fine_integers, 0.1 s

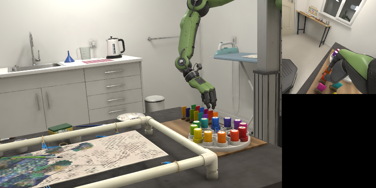R 106 -494 91, 1 20 -98, 95 29 7, 5, tips 15 32 125, 16 60 125, 6 44 74, -10 40 66. Base. Camera 1370 -1036 450, -96 18 -21, 20 98 -7
10636,-49395,9055,-17936,-24323,-2501,482,1521,3226,12467,1554,6032,12514,603,4383,7448,-990,4024,6628,0,0,0

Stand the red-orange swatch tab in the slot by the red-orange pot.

10615,-49327,8726,-18062,-24277,-2398,307,1527,3523,12468,1583,5855,12565,573,4373,7394,-989,4024,6639,-19,-1,-5
